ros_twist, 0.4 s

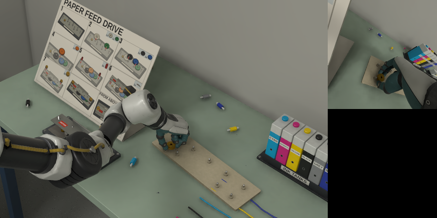R 401 -701 23, 1 -2 -100, 25 -97 2, 19, tips 15 31 124, 24 65 125, 6 64 125, -10 40 62, -21 40 56. Base. Camera -628 -332 1042, 74 -24 -63, -28 -96 5

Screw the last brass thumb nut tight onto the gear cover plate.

twist: {linear: {x: 0.000, y: 0.000, z: 0.007}, angular: {x: 0.00, y: 0.00, z: 0.00}}
gripper: {position: 0.004}
thumb: {thumb_x: 0.000, thumb_y: 0.000, thumb_z: 0.000}
index: {index_x: 0.000, index_y: 0.000, index_z: 0.000}
middle: {middle_x: 0.000, middle_y: -0.003, middle_z: -0.001}
ring: {ring_x: 0.000, ring_y: 0.002, ring_z: -0.009}
little: {little_x: -0.002, little_y: 0.003, little_z: -0.009}
cmd_vel: {linear: {x: 0.000, y: 0.000}, angular: {z: 0.000}}
